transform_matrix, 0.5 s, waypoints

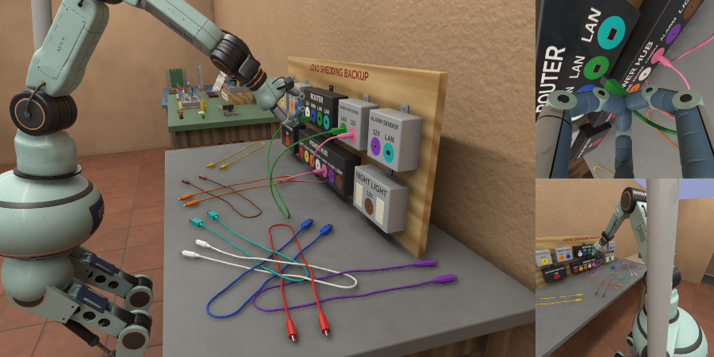R 626 -158 213, 71 3 -71, -71 3 -71, 1, tips 0 -7 130, 9 4 133, -9 4 133. Base. Camera 302 -1107 424, 22 91 -35, 97 -25 -4
matrix: 0.003 -0.708 0.706 0.626 -0.999 0.026 0.031 -0.158 -0.041 -0.705 -0.708 0.213; gripper: 0.001; thumb: 0.000 -0.007 0.130; index: 0.009 0.004 0.133; middle: -0.009 0.004 0.133
base: 0.000 0.000 0.000

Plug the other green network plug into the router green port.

matrix: 0.005 -0.706 0.708 0.633 -0.999 0.024 0.031 -0.158 -0.038 -0.707 -0.706 0.211; gripper: 0.000; thumb: 0.000 -0.004 0.128; index: -0.002 -0.001 0.125; middle: 0.001 -0.001 0.125
